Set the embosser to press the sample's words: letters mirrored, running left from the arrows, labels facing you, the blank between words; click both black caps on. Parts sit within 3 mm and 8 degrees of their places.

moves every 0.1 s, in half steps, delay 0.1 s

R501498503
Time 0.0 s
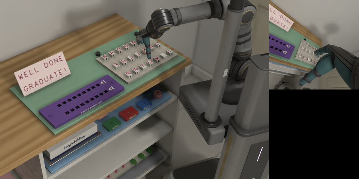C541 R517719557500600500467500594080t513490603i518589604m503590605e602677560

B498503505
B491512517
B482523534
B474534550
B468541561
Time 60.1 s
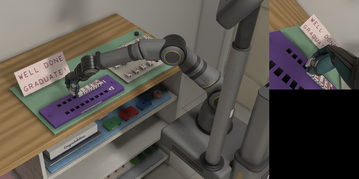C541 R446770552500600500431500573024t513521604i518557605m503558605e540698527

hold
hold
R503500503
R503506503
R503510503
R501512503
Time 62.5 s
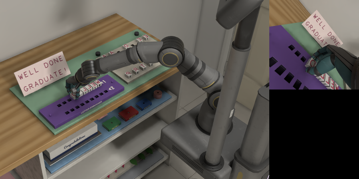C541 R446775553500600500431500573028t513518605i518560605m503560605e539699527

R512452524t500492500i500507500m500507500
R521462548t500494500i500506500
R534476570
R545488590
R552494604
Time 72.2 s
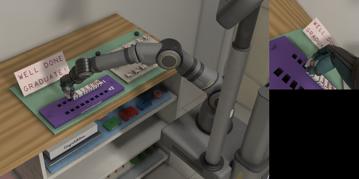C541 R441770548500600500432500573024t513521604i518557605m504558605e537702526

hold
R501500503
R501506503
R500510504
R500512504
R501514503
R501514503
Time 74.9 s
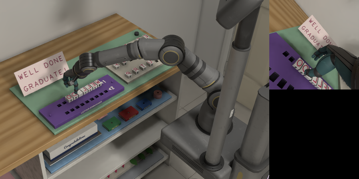C541 R446768558500600500432500573042t513512605i518566605m504567605e540698529

R558498606
R562498610
R566498612
R571498612
R575498611
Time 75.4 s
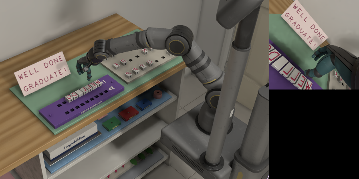C541 R458768579500600500432500573043t512511605i518567605m504567605e547693537

R579498613
R583498613
R588500612
R591500609
R595498609
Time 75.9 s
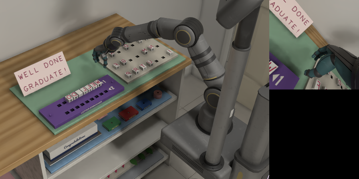C541 R475768602500600500432500573043t512511605i518567605m504567605e556691546

R599498606
R602498603
R605498598
R606498594
R608500588
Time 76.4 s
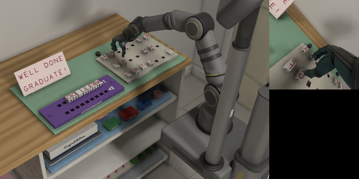C541 R495768622500600500432500573043t512511605i518567605m504567605e567690555

R610500585
R610504578
R610510574
R606518568500498500500
R602522562
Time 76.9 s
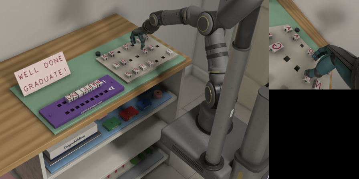C541 R517769638500600500432500573043t512511605i518567605m504567605e580692562

R583522550e553520529
R563516537e541516521
R536510522e525512513
R518506510e511506505
Re504502502
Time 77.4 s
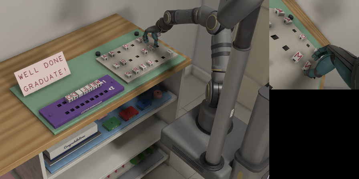C541 R529773645500600500431500572043t512511605i518567605m504567605e587695567

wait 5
R498500499
hold
hold
hold
R501512498t500504500i500497500m500497500
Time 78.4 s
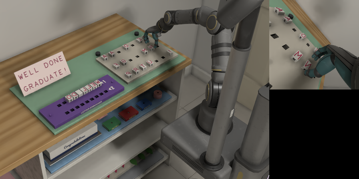C541 R529773645500600500431500573043t512511605i518567605m504567605e587695567

R501524498t500506500i500495500m500495500
R501532498m500495500
R500530500t500505500i500495500m500495500
R500520500t500505500i500495500m500495500
Rt500505500i500495500m500495500
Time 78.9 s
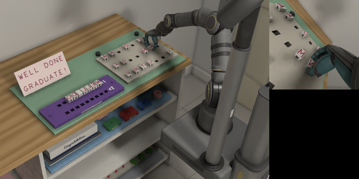C541 R529778644500600500431500572030t513518605i518560605m504560606e587696568

Rt500505500i500495500m499495500
Rt500503500i500495500m499494500
Rt500503499i500499499m500499499
Rt500507498i500497499m500499499
Rt501510498i500496499m500499499
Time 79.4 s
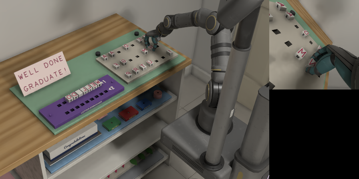C541 R529778644500600500431500572025t513520605i518557605m503557605e587696568

hold
R500500500i500495499m500497499
hold
R500492500t500507498
R500478500
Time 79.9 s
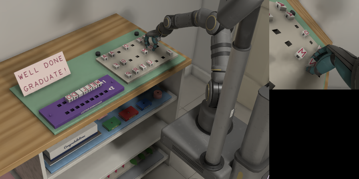C541 R529778644500600500431500572024t513521605i518557605m503558605e587696568

R494464498
R485454494
R464452483
R441452469
R418462453
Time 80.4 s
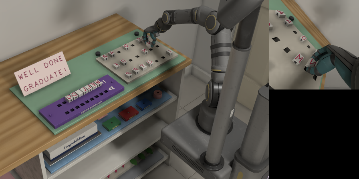C541 R525770642500600500431500573024t512521604i518557605m503558605e585693565

R401476441
R390490432
R386496426
R384498419
R385498413
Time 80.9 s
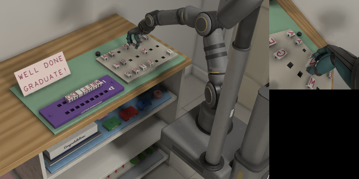C541 R503767629500600500431500573024t512521604i518557605m503558605e572690558

R387500407
R387500403
R391500398
R393498393
R398500391
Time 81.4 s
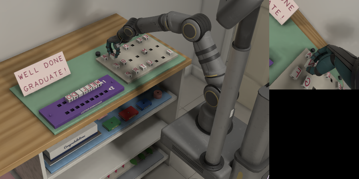C541 R480767609500600500431500573024t512521604i518557605m503558605e560690550

R402498388
R407500385e450514458
R409498384e453516457
R415500382e455518457
R420498384
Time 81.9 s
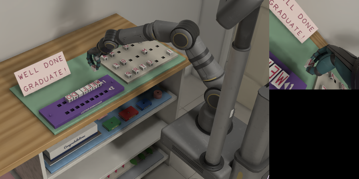C541 R461767586500600500431500573024t512521604i518557605m503558605e549693541

R425498384
R428498386
R433500385
R438500388
R443504392
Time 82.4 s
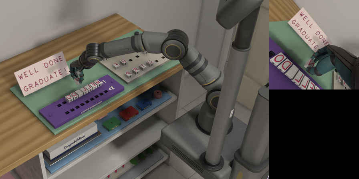C541 R446767563500600500431500573024t512521604i518557605m503558605e541698532

R446510395
R453514409
R464516426
R477512451
hold
